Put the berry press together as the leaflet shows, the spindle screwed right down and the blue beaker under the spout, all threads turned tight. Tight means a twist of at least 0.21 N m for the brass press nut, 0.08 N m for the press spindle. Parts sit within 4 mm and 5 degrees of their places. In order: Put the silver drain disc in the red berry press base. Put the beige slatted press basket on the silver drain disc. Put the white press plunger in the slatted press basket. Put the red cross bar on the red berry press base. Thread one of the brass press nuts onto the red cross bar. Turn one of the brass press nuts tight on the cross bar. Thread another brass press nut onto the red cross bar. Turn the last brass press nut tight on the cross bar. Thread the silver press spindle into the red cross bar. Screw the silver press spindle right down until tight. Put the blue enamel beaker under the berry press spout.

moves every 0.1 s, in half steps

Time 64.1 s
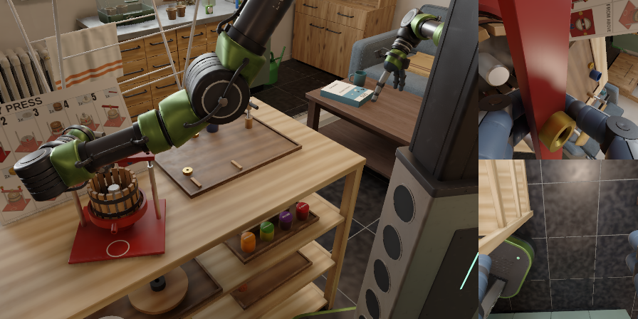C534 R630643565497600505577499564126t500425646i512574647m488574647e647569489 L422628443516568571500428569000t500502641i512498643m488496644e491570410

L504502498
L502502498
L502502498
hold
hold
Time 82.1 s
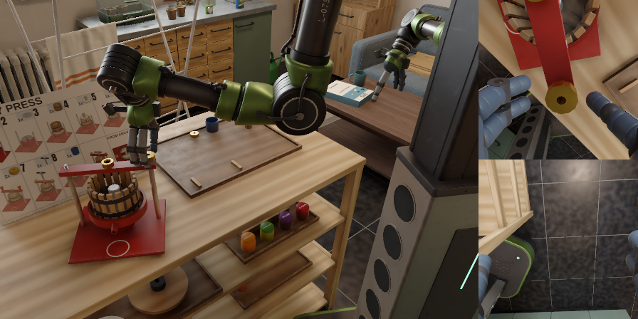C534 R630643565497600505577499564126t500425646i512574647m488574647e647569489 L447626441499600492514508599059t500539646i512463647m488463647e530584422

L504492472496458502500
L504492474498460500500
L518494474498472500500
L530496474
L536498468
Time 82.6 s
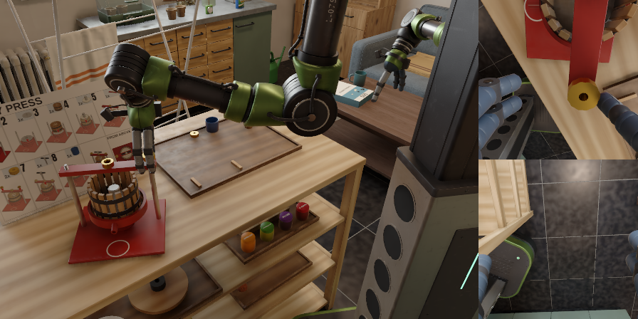C534 R630643565497600505577499564126t500425646i512574647m488574647e647569489 L449625436501600490491510599072t500546645i512457646m488457647e535584422

L532498462
L518498454t500495500
L502500450
L480500454t500492501
L462500462
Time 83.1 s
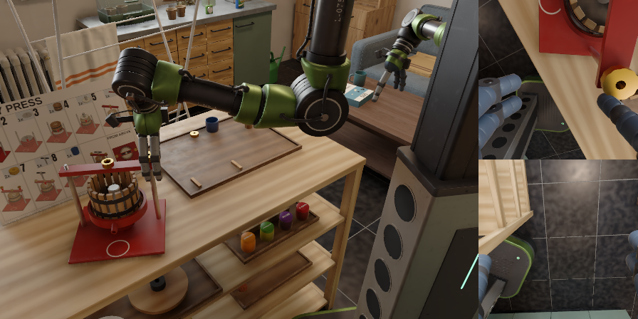C534 R630643565497600505577499564126t500425646i512574647m488574647e647569489 L453624429502600490491510599072t500546645i512457646m488457647e538584422

L450500480t500494501
L446500498
L456502516
L468500530t500502500
L486498538t500504499
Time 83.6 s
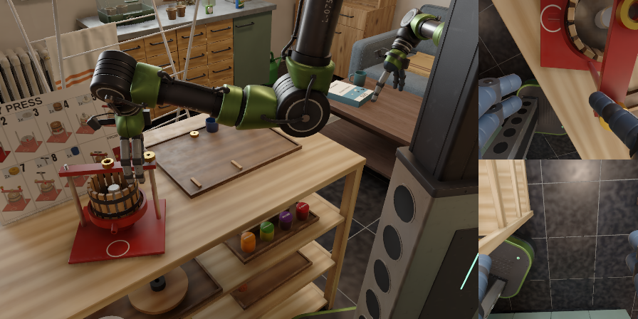C534 R630643565497600505577499564126t500425646i512574647m488574647e647568489 L444625427501599490490510599065t500539646i512457646m488457647e529584421

L504498542t500505499
L522498538t500506499
L538500532t500507500
L552500518t500507500
L558500499
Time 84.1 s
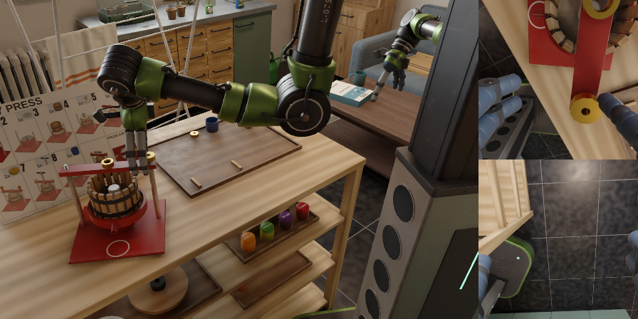C534 R629643565497600505577499564126t500425646i512574647m488574647e647569489 L446625435501599490489510599073t500548645i512457646m488457647e532584422

L552498480t500499500
L538498464t500497500
L518500456t500495500
L500500452t500494500
L480500456t500493501
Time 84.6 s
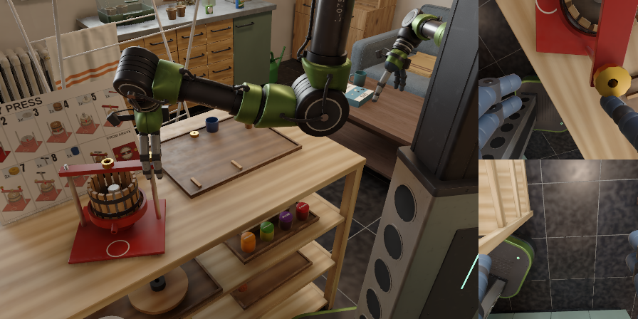C534 R630643565497600505577499564126t500425646i512574647m488574647e647569489 L453625430501600490491510599075t500549645i512457646m488457647e538584422

L464500464t500492501
L450500480t500493501
L444500497t500497500
L454502516t500501500
L466500530t500503500
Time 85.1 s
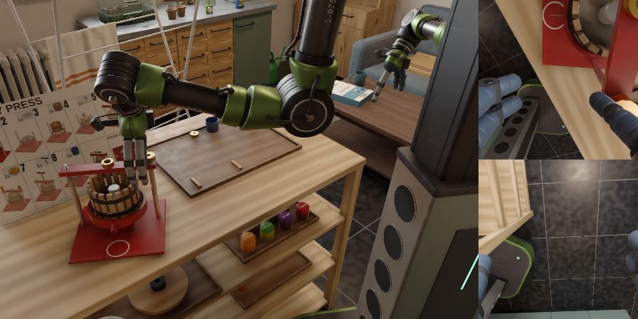C534 R630643565497600505577499564126t500425646i512574647m488574647e647569489 L445625427501599490490510599065t500539646i512457646m488457647e531584421

L486498538t500504500
L504498542t500506500
L524498540t500507500
L538498532t500507500
L548500516t500505500
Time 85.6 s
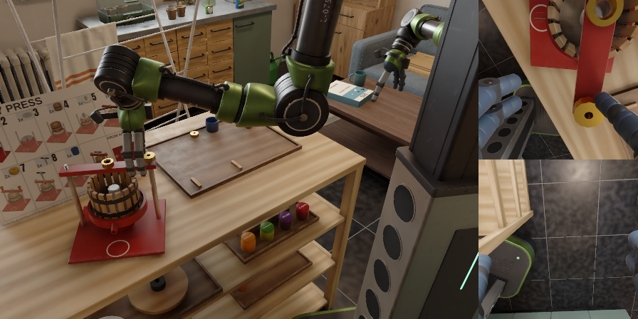C534 R630643565497600505577499564126t500425646i512574647m488574647e647569489 L444625434501599490489510599072t500546646i512457646m488457647e531584422

L554500498
L548500480
L538498464t500497500
L518498456t500495500
L500500452t500493500
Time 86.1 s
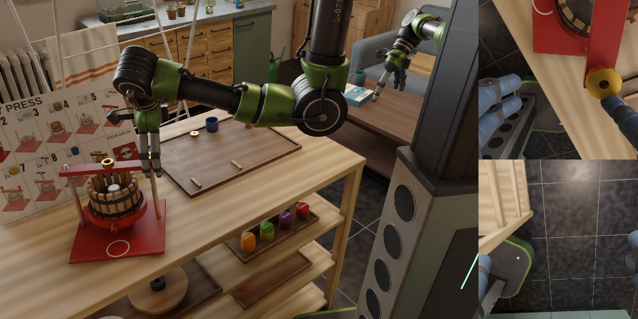C534 R630643565497600505577499564126t500425646i512574647m488574647e647569489 L452625433501600490490510599076t500550645i512457646m488457647e538584422

L480500456t500492500
L464500462t500491500
L450498478t500493499
L444498497
L454500516
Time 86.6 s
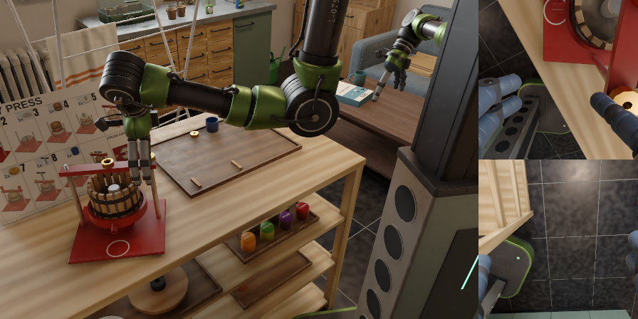C534 R630643565497600505577499564126t500425646i512574647m488574647e647569489 L448625426501600490491510599066t500540645i512457646m488457647e532584421

L468500530t500502500
L488498538t500504501
L504498542t500505501
L522498538t500506501
L536500532t500506501
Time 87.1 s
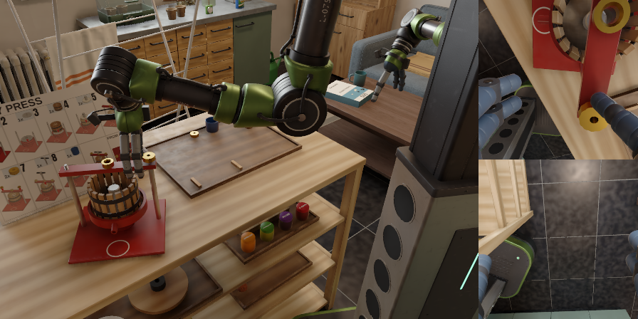C534 R630643565497600505577499564126t500425646i512574647m488574647e647569489 L443625433501599490490510599067t500541645i512457646m488457647e529584422

L536500520t500505500
L528500508
Lt500499500
hold
Lt500498500
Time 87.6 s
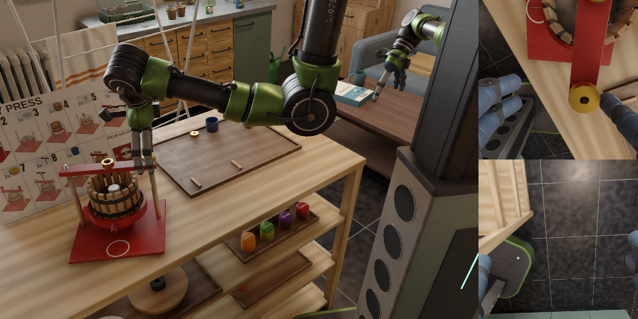C534 R630643565497600505577499563126t500425646i512574647m488574647e647569489 L447625436501599490490510599073t500548645i512457646m488457647e533584422

Lt500497500
L502500498t500496500
L516498494t500495500
L530498488t500495500
L536498476t500494500
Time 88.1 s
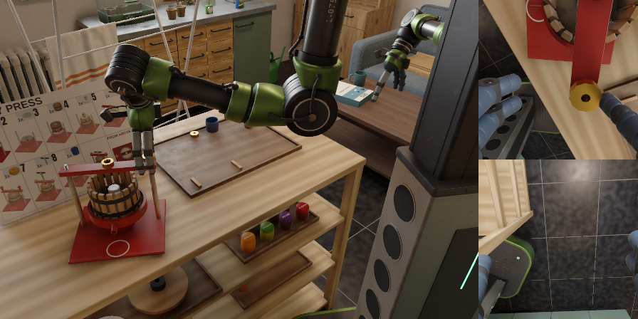C534 R630643565497600505577499564126t500425646i512574647m488574647e647569489 L449625436501600490490510599073t500548645i512457646m488457647e535584422

L534500464
L518500454t500492500
L502500450t500491500
L480500454t500491500
L464500464t500496500
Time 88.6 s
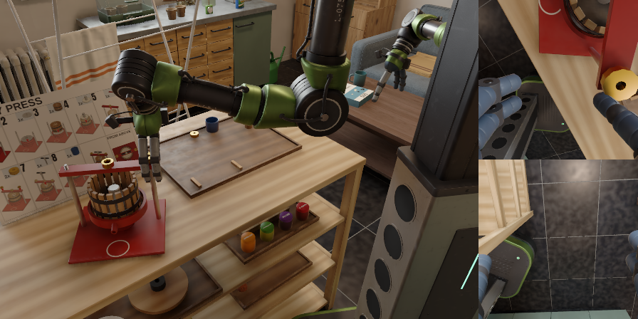C534 R630643565497600505577499564126t500425646i512574647m488574647e647569489 L453625428501600490491510599068t500542645i512457646m488457647e538584422

L454500480
L452500498t500502500
L460500516t500504500
L470498530t500505500
L488498538t500506500
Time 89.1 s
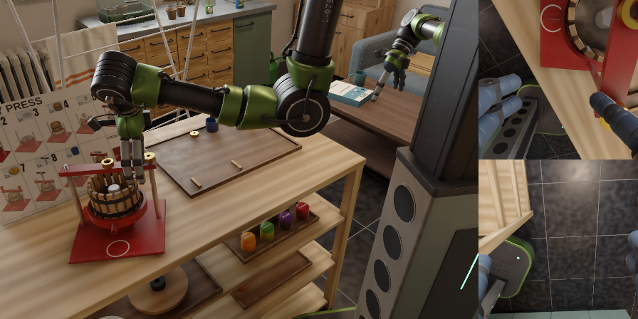C534 R630643565497600505577499564126t500425646i512574647m488574647e647568489 L444625428501599490490510599065t500539645i512457646m488457647e529584421

L502498544t500507500
L522500540t500508500
L538500532t500508500
L552500516
L556498499
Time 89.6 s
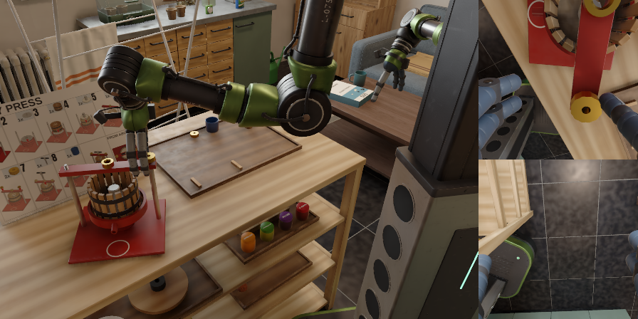C534 R630643565497600505577499564126t500425646i512574647m488574647e647569489 L446625435501599490490510599075t500549645i512457646m488457647e533584422

L548498480t500498500
L536498466t500496500
L516500458t500495500
L500500454t500494500
L480500456t500493500
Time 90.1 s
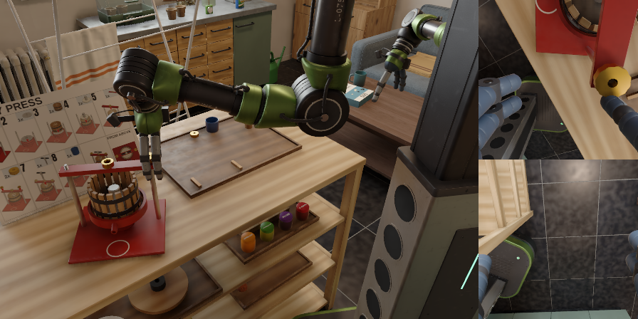C534 R630643565497600505577499564126t500425646i512574647m488574647e647569489 L453625430501600490491510599076t500550645i512457646m488457647e538584422

L464500464t500492501
L450500478t500493501
L442500497
L452502516
L466500530t500502500
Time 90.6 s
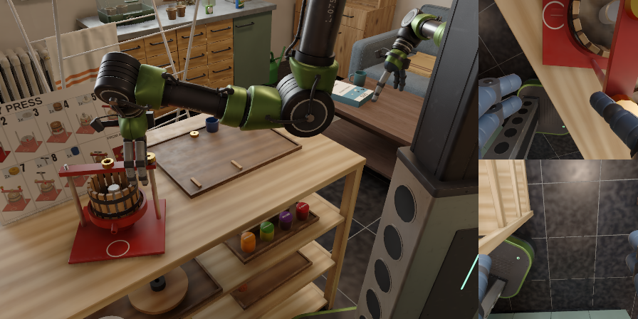C534 R630643565497600505577499564126t500425646i512574647m488574647e647569489 L445625427501599490491510599065t500539646i512457646m488457647e531584421

L486498540t500503500
L504498542t500505500
L524498540t500506500
L538498532t500507499
L548500516t500505499
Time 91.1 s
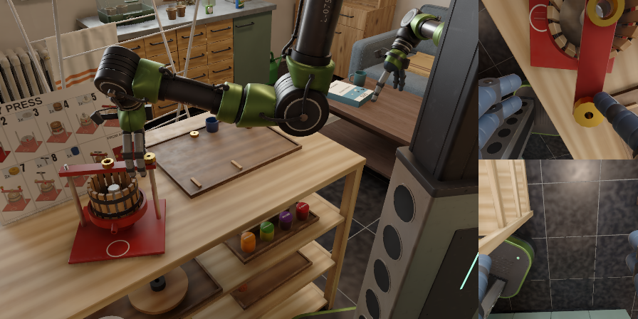C534 R630643565497600505577499564126t500425646i512574647m488574647e647569489 L444625434501599490489510599071t500545646i512457646m488457647e531584422

L554500498t500502499
L550498480t500498500
L538498464
L520498456t500495500
L500500452t500493500
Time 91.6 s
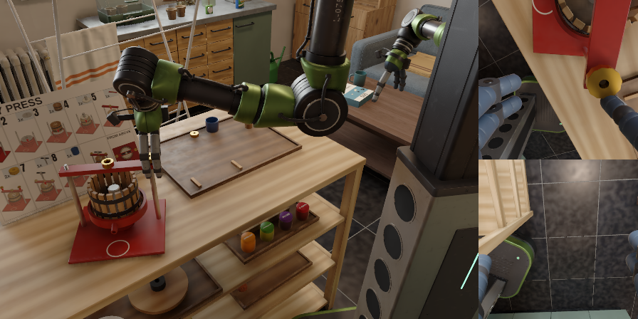C534 R630643565497600505577499564126t500425646i512574647m488574647e647569489 L453625432501600490490510599076t500550645i512457646m488457647e538584422

L480500456t500492501
L464500462t500492501
L450500478t500494501
L446500496
L454500516
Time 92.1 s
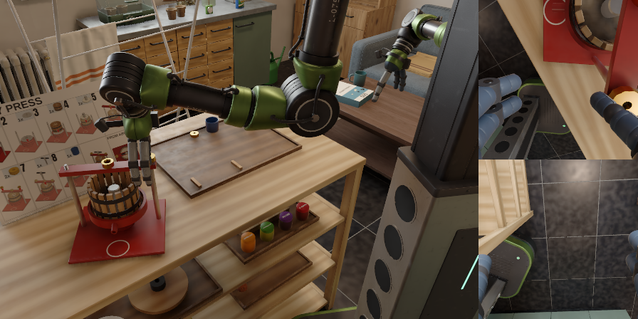C534 R630643565497600505577499564126t500425646i512574647m488574647e647569489 L448625426501600490491510599066t500540646i512457646m488457647e532584421

L468500530t500502500
L486498538t500504500
L504498542t500505500
L522498538t500507500
L536500532t500507499
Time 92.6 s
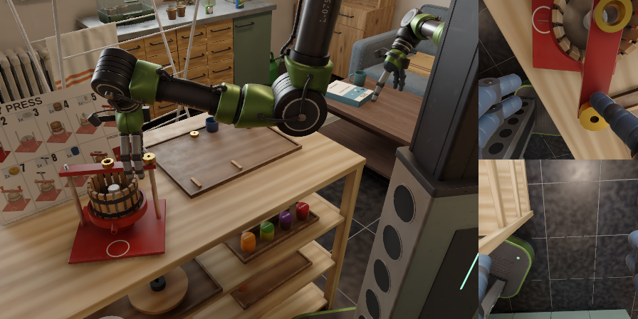C534 R630643565497600505577499564126t500425646i512574647m488574647e647569489 L443625433501599490490510599067t500541646i512457646m488457647e529584422

L536500520t500506499
hold
Lt500499500
Lt500498500
Lt500497500
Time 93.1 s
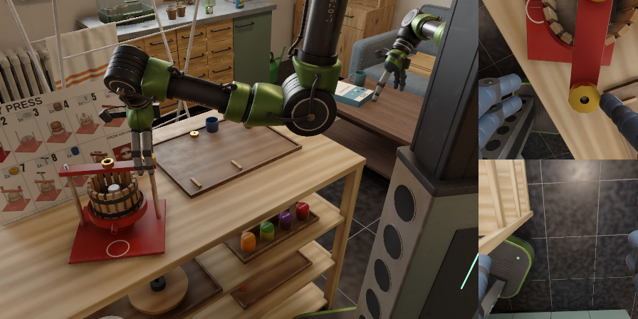C534 R630643565497600505577499564126t500425646i512574647m488574647e647569489 L447625436501599490490510599074t500548645i512457646m488457647e533584422

Lt500496501
L500500500500494500500t500499501i500504500m500504500
L498502514502466502500i500512500m500512500
L498506526506434504500i500512500
L496506532508402508500i500512500m500512500
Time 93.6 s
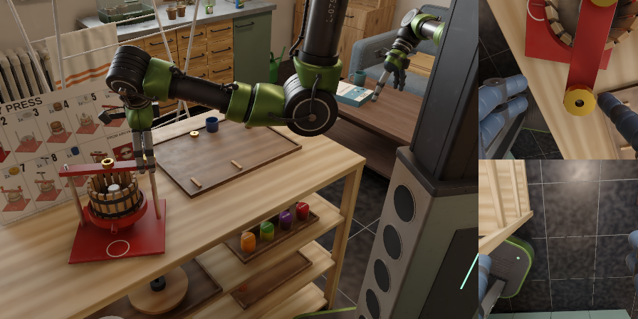C534 R630643565497600505577499564126t500425646i512574647m488574647e647569489 L447626438502600491476509597065t500547646i512465646m488465647e535584422

L498506530510382508500i500503500m500503500
L498502520512370510500t500494500i500501500m500502500
L500500512512372510500t500497500i500503500m500504500
L500498504510406510500t500490500i500505500m500505500
Lt500488500m500505500
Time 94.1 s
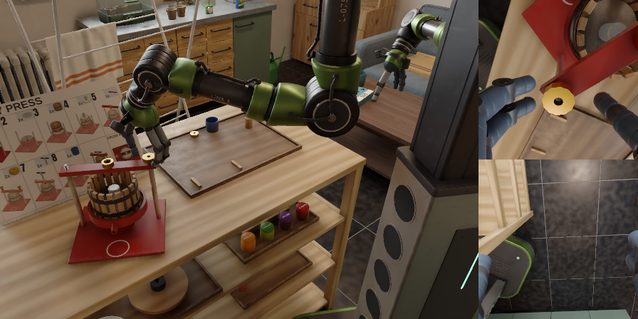C534 R630643565497600505577499564126t500425646i512574647m488574647e647569489 L447627442502600499413502549054t500543646i512471646m488472647e545584421

Lt500488500i500504500
Lt500488500m500502500
L500500500t500497499i500504499m500504499
Lt500492497i500507498m500507498
Lt500498499i500501500m500501500
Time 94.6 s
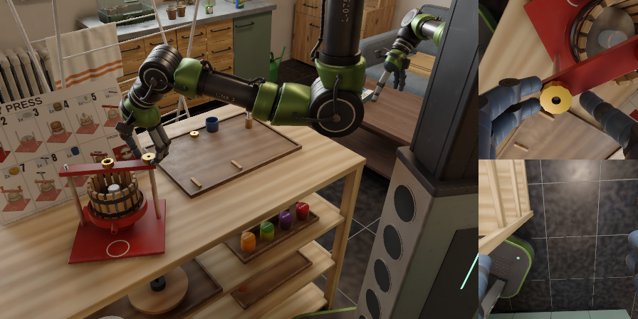C534 R630643565497600505577499564126t500425646i512574647m488574647e647569489 L446627442500600500409500541034t500529645i512477646m488478646e547584420

Lt500493499i500502500m500503500
Lt500491498i500504499m500505499
Lt500483495i500512497m500512496
Lt500478491i500517494m500518493
Lt500484494i500514496m500515495
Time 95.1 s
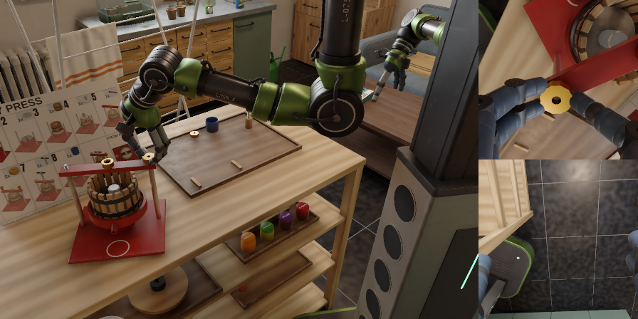C534 R630643565497600505577499564126t500425646i512574647m488574647e647569489 L446627442500600500409500541020t500519643i512482645m488482645e547584420

L500498498500506500500t500484494i500514495m500515495
L502498498500538500500t500484494i500515495m500515495
L504498498500576500500t500483494
L502498498500604500500t500482493m500515495
L502498498500620500500
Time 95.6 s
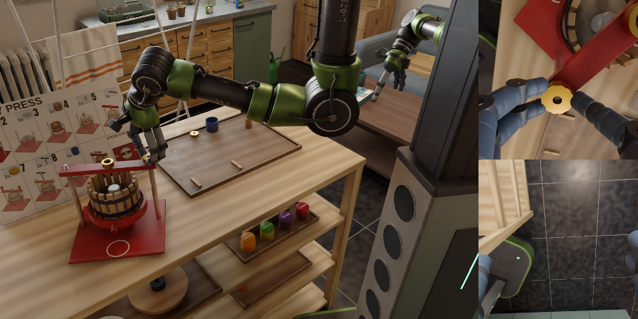C534 R630643565497600505577499564126t500425646i512574647m488574647e647569489 L447627442500600499431501573020t500520643i512483645m488483645e544584421

L502498498500626500500t500479491i500515494m500516494
L502498498502628500500
L502498498502630500500
L502498498502622498500
L502498498502590498500
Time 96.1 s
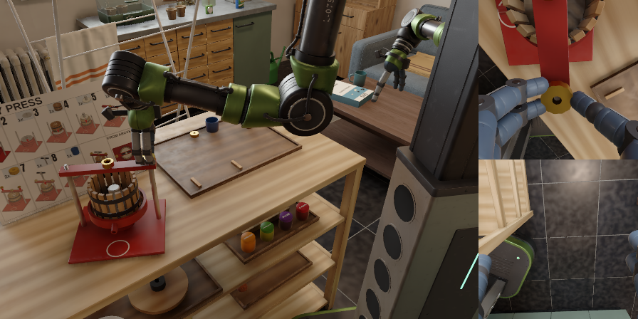C534 R630643565497600505577499564126t500425646i512574647m488574647e647569489 L447627442499600499509501600020t500519643i512482645m488483645e532584422

L502498498502552498500
hold
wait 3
Lt500485494i500512496m500512496
Lt500495498i500504499m500504499
Lt500501500i500499500m500499500
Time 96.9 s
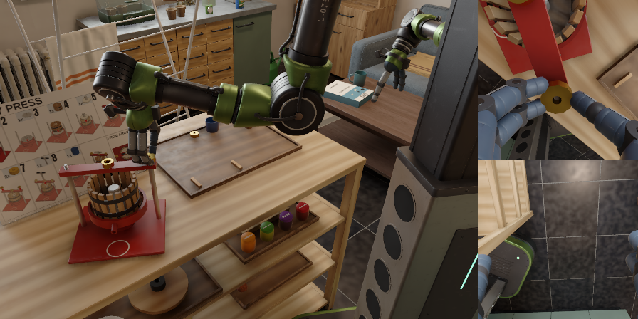C534 R630643565497600505577499564126t500425646i512574647m488574647e647569489 L447627442500600500523500597021t500520643i512482645m488482646e528583422

L502498498500496500500t500502500i500498500m500498500
L500498498500466500500
L500500498500430500500
L500500496500394500500
L502498496500370502500
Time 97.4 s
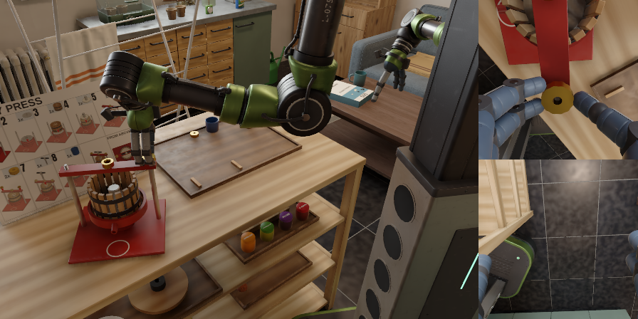C534 R630643565497600505577499564126t500425646i512574647m488574647e647569489 L447627442501600499494501600025t500522643i512480645m488480646e533584422

L502498498500358502500
L500496498502362504500
L498496498502398504500
hold
hold
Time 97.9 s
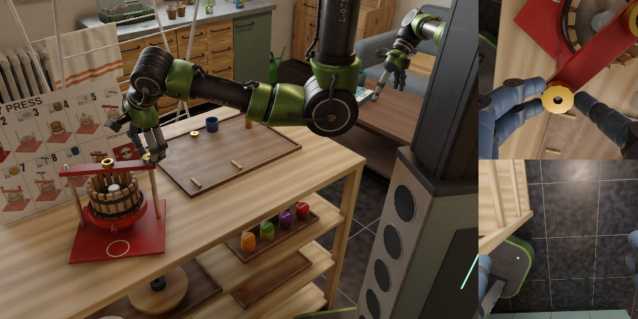C534 R630643565497600505577499564126t500425646i512574647m488574647e647569489 L447627442501600500424501565026t500523644i512480645m488480646e544584421

L500500500500492502500t500498500
Lt500499500
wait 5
L502500498
Lm500502499
hold
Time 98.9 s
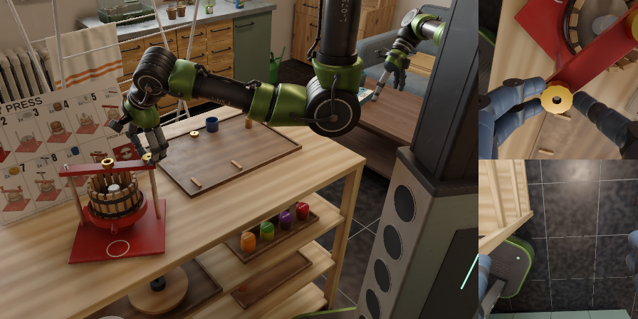C534 R630643565497600505577499564126t500425646i512574647m488574647e647569489 L447627442500600500422500563025t500522644i512480645m488480645e545584421

Lt500501499
hold
L500500498
hold
Lt500501503i500503501m500497501
hold
Lt500500502
Lt500497501i500498500
Lt500495500
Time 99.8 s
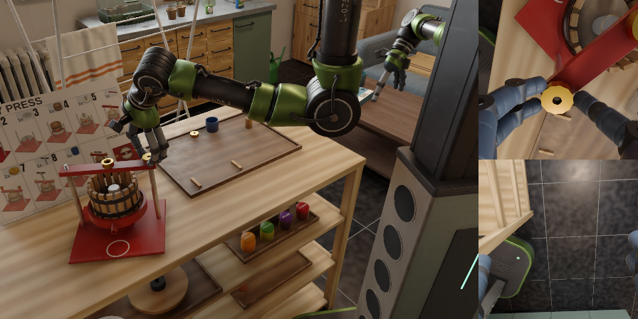C534 R630643565497600505577499564126t500425646i512574647m488574647e647569489 L447627442500600500422500563027t500523645i512480647m488478646e545584421

hold
Lt500499500i500501500
Lt500492497i500508498m500506499
Lt500486494i500512496m500511497
Lt500489496i500509497m500508498
L502498496500522500500t500488496i500510497m500508498
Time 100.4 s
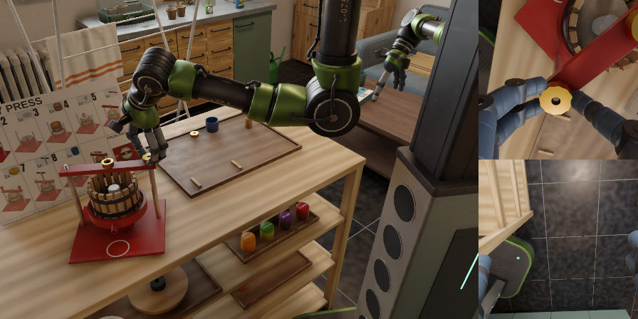C534 R630643565497600505577499564126t500425646i512574647m488574647e647569489 L446627442500600500422500563021t500519645i512481646m488480646e545584421

L504498496500562500500t500486495i500511497m500509497
L504498498500600500500t500483493i500513496m500511496
L504498498500626500500t500480491i500514495m500513495
L502498498502636500500t500478490i500515494m500514495
L502498496502640498500t500476489i500518493m500514495
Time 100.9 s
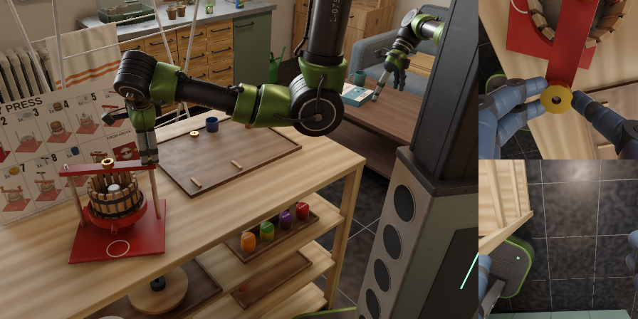C534 R630643565497600505577499564126t500425646i512574647m488574647e647569489 L447627442500600499481501598020t500519645i512481646m488483645e537584422

L500498496504620498500i500519493
L496496496504580500500i500521492m500511496
Lm500508497
hold
Li500523491m500505498
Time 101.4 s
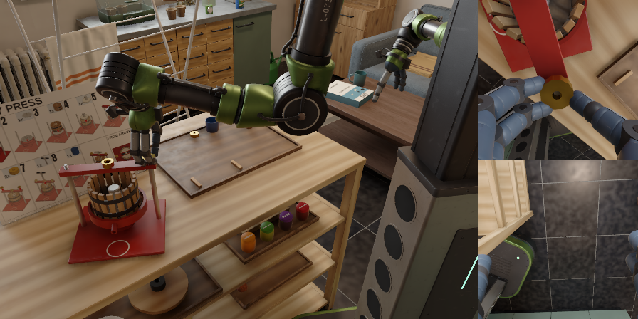C534 R630643565497600505577499564126t500425646i512574647m488574647e647569489 L448627442500600500524500597017t500518644i512480646m488488644e529583422

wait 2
Lt500488495i500512496m500502499
Lt500501500i500501500m500501500
L490496498500500502500t500502500i500499500m500499500
L490494498t500503500i500498500m500497500
L490482500t500503500i500496500m500496500
L494466502t500505500i500494500m500492500
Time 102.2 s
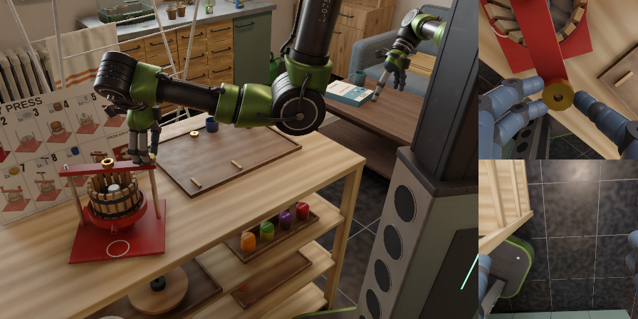C534 R630643565497600505577499564126t500425646i512574647m488574647e647569489 L447627442500600500524500597024t500522645i512478647m488484645e528583422

L502448520502504508500t500506500i500496500m500490501
L510440544506508518500m500489501
L521452584510514530500t500502501m500494501
L525472622514518538500
L529492648520520540500
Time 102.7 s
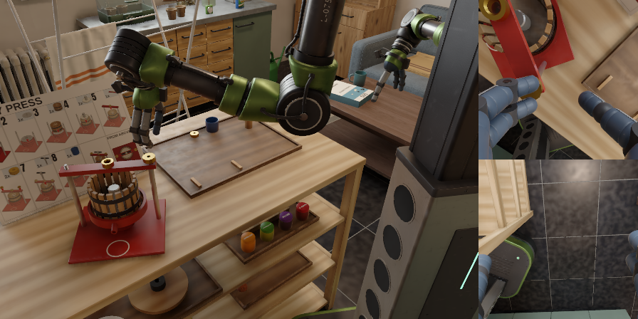C534 R630643565497600505577499564126t500425646i512574647m488574647e647569489 L448618453487599504530500595038t500528645i512473647m488473646e533584422

L529506660524520536500
L529514664526518528500
L528520666526516520500
L528526666522512512500
L526528666518510504500
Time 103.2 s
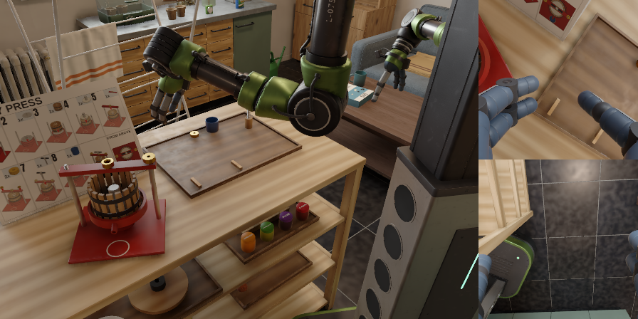C534 R630643565497600505577499564126t500425646i512574647m488574647e647569489 L452620483471594519541494591038t500528646i512473647m488473646e539584422

L526530668512506494500
L526532668506504488500
L526534670496502482500
L524536668486500476500
L523538664476498474500
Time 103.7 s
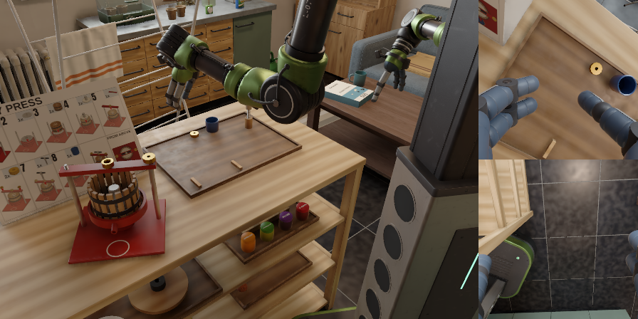C534 R630643565497600505577499564126t500425646i512574647m488574647e647569489 L457627520478595522543489590038t500528646i512473647m488473646e526582433

L521540656468498472500
L519538636464498476500
L515536612466498478500
L513530576472498484500
L510524546478498488500
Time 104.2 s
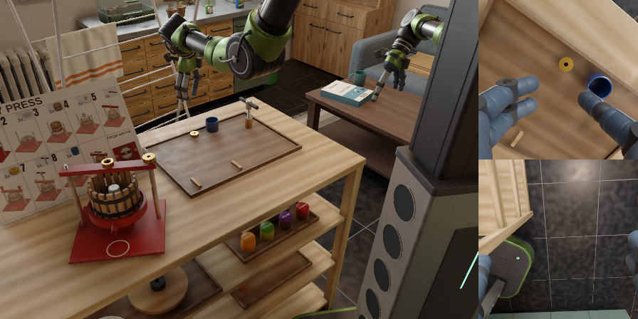C534 R630643565497600505577499564126t500425646i512574647m488574647e647569489 L460636545494600500541502591038t500528646i512473647m488473646e509570460

L508514522
L504506508
hold
hold
hold
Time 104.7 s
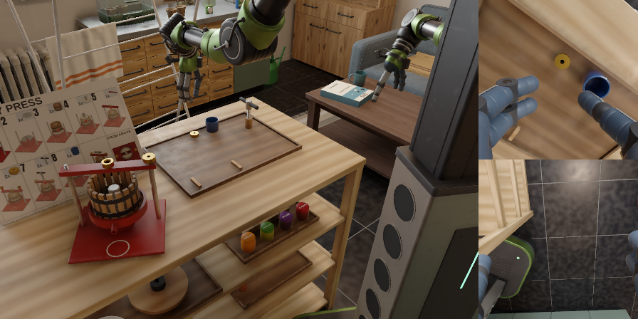C534 R630643565497600505577499564126t500425646i512574647m488574647e647569489 L461638548497600494540506591038t500528646i512473647m488473646e506566466

hold
hold
hold
L502496496
hold
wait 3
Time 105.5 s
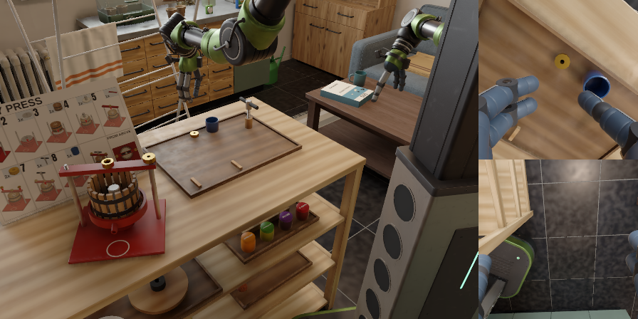C534 R630643565497600505577499564126t500425646i512574647m488574647e647569489 L461638548497600494540506591038t500528646i512473647m488473646e506566466

R502508498e500504506 L502506498e496502508
R502522498e500520506 L502520498e496518508
R502540498e500536506 L502538498e496534508
R502556498e500546508 L500556498e496544508
R500562498e500550508 L500562498e496548508
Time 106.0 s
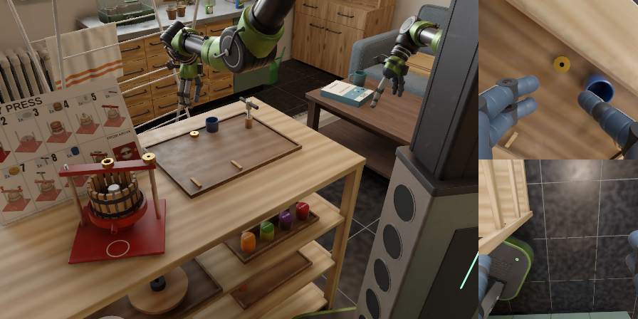C534 R630649565497600505577499564126t500425646i512574647m488574647e647573489 L461643548497600494540506591038t500528646i512473647m488473646e506571466

R500562498e500550508 L500562498e496550508
R500556498e500552506 L502556498e496550506
R502554498e500552506 L502554498e498550506
R502552498e500552506 L502550498e498552506
R502552498e500552506 L502552498e498552506
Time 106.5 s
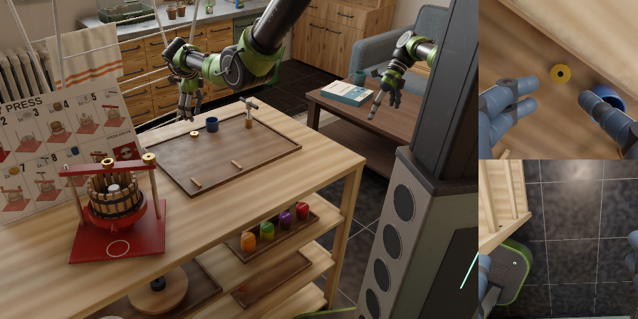C534 R630661565497600505577499564126t500425646i512574647m488574647e647584489 L461655548497600494540506591038t500528646i512473647m488473646e506581466

R502550498e500554504 L502548498e498552504
R500538498e500554502 L502538498e500554502
R500524498e500538502 L502522498e500536502
hold
hold
